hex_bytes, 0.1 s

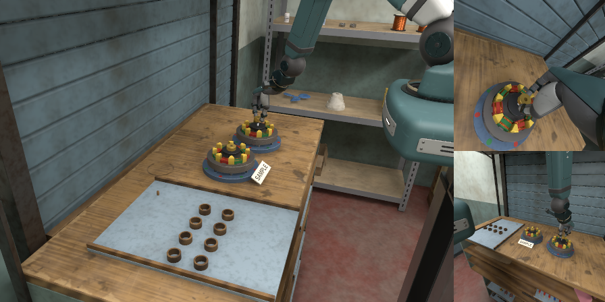R 125 468 1180, -8 100 -4, -47 0 88, 12, tips 15 28 124, 15 65 125, 6 44 63. Base. Camera 571, 1 46 89, 100 -3 0

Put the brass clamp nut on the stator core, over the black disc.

7FC7FF825800800800FFF800800800800800800800800800800800800
